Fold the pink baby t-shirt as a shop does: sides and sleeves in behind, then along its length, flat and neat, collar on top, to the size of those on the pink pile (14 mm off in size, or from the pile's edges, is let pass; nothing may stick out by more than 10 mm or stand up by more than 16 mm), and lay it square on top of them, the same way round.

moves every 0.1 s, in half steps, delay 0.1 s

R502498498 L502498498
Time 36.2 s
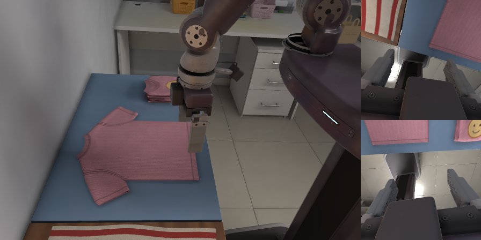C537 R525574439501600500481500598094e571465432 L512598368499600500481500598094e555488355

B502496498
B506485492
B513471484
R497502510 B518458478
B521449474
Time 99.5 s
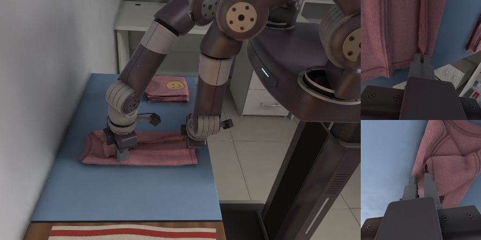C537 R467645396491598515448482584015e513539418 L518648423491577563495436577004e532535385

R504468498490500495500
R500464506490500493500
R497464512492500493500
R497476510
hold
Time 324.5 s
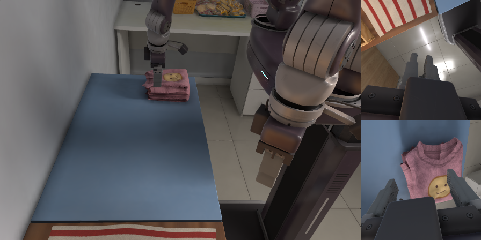C537 R487627485498595531490469594093e511507466 L543587329500600500552500585015e566470356

R498508500504498502500
R498506500
R500504500
hold
hold
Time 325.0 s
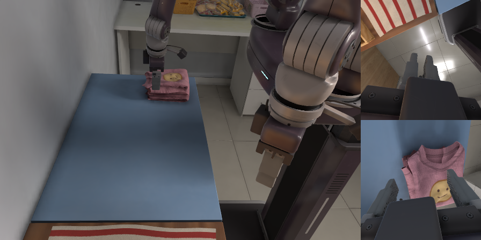C537 R486629485497594533490466594093e511509466 L543587329500600500552500585015e566470356

hold
R502500500
R502504500
R502506500
R500508500
R500510502
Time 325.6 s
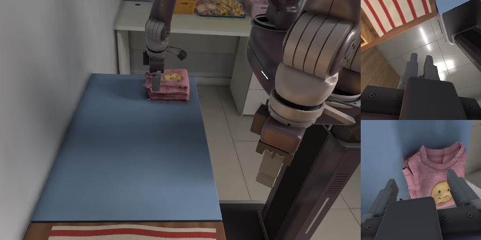C537 R486631485497594533490467594093e511511465 L543587329500600500552500585015e566470356

R502510502
R504510502
R502510502
R502510504
R502510504e492510499
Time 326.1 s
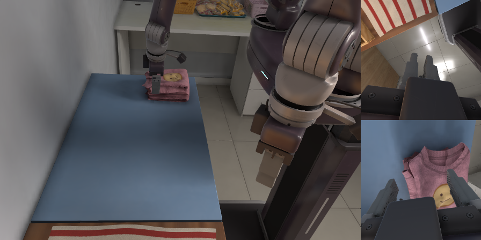C537 R486634486497594533489467594093e510514466 L543587329500600500552500585015e566470356

R502508504e494510502
R502508506e496510504
R501506508e500508504
R501502508e498506504
R501502508e500502504
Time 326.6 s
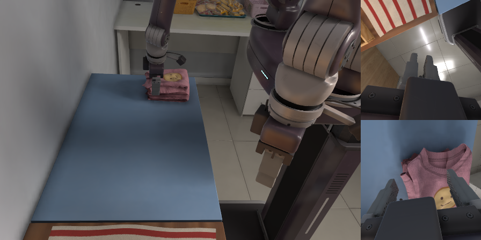C537 R486636487497594533490466594093e509515467 L543587329500600500552500585015e566469356

R501500508e500502504
R501500508500502500500e500502504
R501498508e500500504
R501498508e500500504
R503498508e500502504
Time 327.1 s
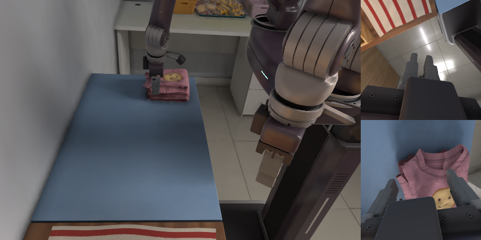C537 R486636489497594533490466594093e509516468 L543587329500600500552500585015e566470356

R503498508e500502504
R501498508500502500500e500500504
R501498508e500500504
R502498506502502500500e498500502
R504498506502502500500e500500502
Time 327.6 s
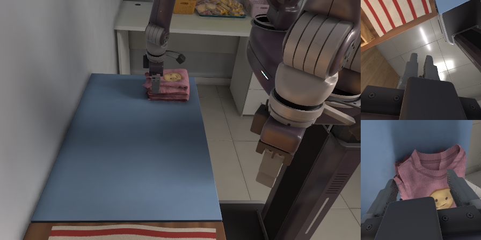C537 R486636491497594534491466594093e509516470 L543587329500600500552500585015e566469356

R502498506e500502502
R501496508502504502500e500502504
R501496508
R504498506
R504498506500502500500
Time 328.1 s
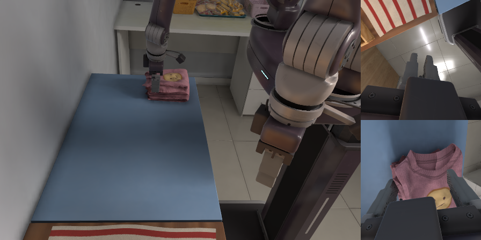C537 R486636493497594535494465593093e509516470 L543587329500600500552500585015e566469356

hold
R502498504
R502498502
hold
hold
R502498496
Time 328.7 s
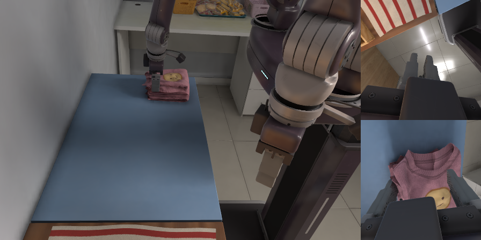C537 R486636493498594535494465594093e509516471 L543587329500600500552500585015e566469356

R503498492
R503498488
R503498486498500500500
R503496484
R501494484496500500500
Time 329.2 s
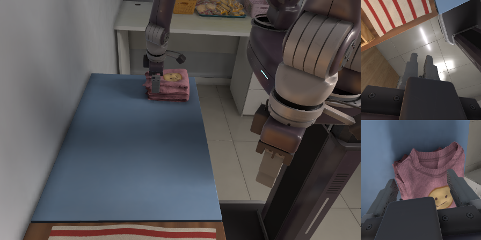C537 R486635490498594534494466594093e509515469 L543587329500600500552500585015e566469356

R501490482
R503488482496500500500
R505486486
R503486492496500500500
R502484496494500500500
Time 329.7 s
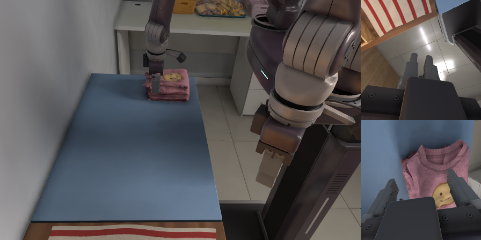C537 R486633486498595532494468595093e509512467 L543587329500600500552500585015e566469356

R504484498
R506484498496500500500
R506484498494500500500
R508484499494500500500
R508484501
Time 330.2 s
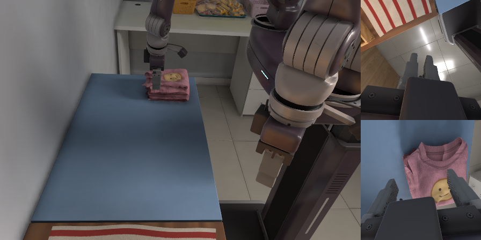C537 R487629486499596527494473596093e510507469 L543587329500600500552500585015e566469356

R508484501496500500500
R508484501
R508486501496500500500
R506490500
R504494500
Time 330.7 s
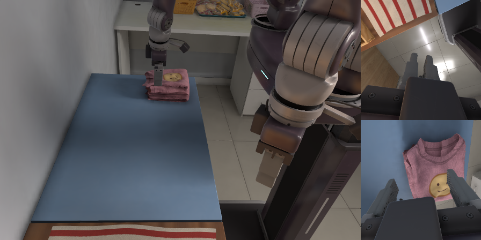C537 R489625486499597524494476597093e511503470 L543587329500600500552500585015e566469356

hold
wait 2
R502498502
R503498508
R505500512498500500500
R505500512
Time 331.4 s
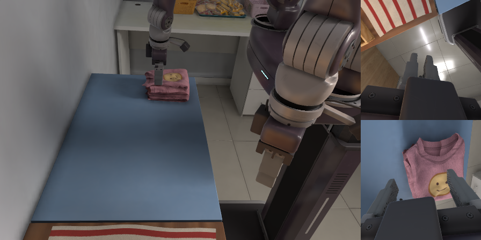C537 R489625486499597524494476597093e512503471 L543587329500600500552500585015e566469356

R505500512
R505498512
R505500510
R505500510
R505500512
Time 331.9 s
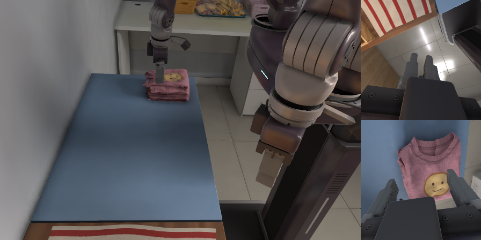C537 R490626489499597523494477597093e512503473 L543587329500600500552500585015e566469356

R503500512498500500500
R503500512
R505502512
R505502512
R505502510
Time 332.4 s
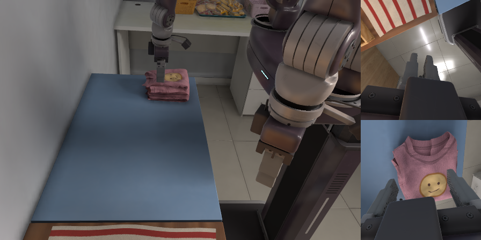C537 R491626493499597522494478597093e512504476 L543587329500600500552500585015e566469356

R503502510498500502500
R503502510
R503504510
R503506508498500500500
R504508504
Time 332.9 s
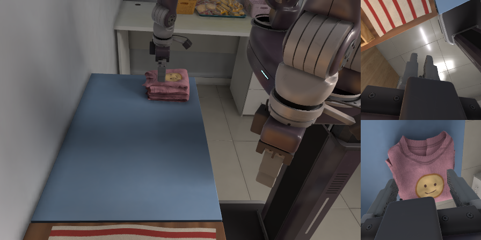C537 R491627495499598521494479598093e512505479 L543587329500600500552500585015e566469356

R502510502
R502510502
R504510500
R502510500
R500510500
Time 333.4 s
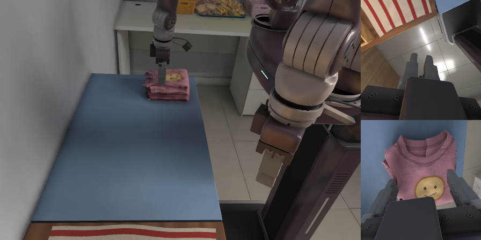C537 R491630496499598520494480598093e512508479 L543587329500600500552500585015e566469356

R502510500
R502510500
R502510500
R502510500
R502510500
